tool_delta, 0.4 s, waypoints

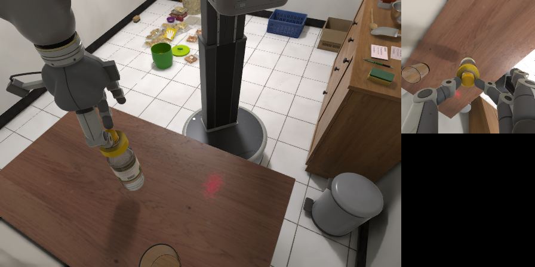R -212 370 314, 0 100 0, -23 0 97, 29, tips 0 -27 176, 30 99 175, 0 25 178, -30 95 176. Camera 1552, -3 78 63, 100 4 0

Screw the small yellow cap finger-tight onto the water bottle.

R501501491500500500503t500499500i500517489m500502500r500517491
